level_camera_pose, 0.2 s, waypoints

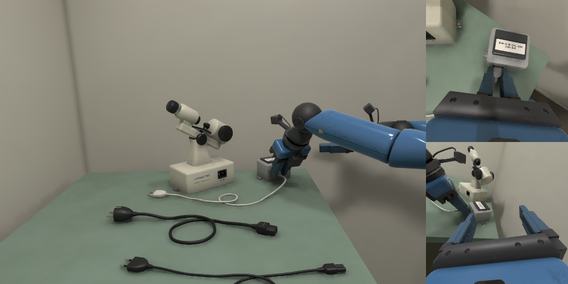R 331 260 1070, -97 6 24, 19 -44 88, 94. L 182 338 989, -21 80 56, 94 0 34, 19. Camera 377, -1 24 97, 100 4 0
R583565517403506524519456588094 L545585497479580556594500534019

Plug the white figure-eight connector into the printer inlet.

L545585497479581555594500534039
